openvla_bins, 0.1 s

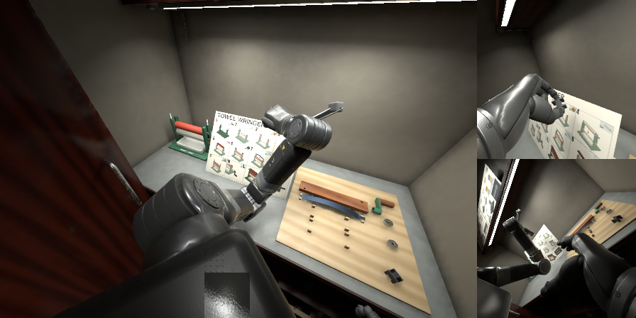R 195 311 261, -68 -53 51, 73 -47 49, 96, tips 15 -12 123, 21 106 124, 4 106 125, -13 107 122, -28 104 102. L 140 -120 565, 14 16 98, 53 82 -21, 7, tips 16 -32 124, 16 -63 125, 7 -45 63, -10 -43 56, -22 -42 51. Base. Head 63 41. Camera 588, 0 -75 -66

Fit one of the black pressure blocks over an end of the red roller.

128 128 128 128 128 128 255 128 128 128 128 128 128 128 128 128 128 128 128 128 128 128 128 128 128 128 128 128 0 128 128 128 128 128 128 128 128 128 128 128 128 128 128 128 126 130 134 128 128
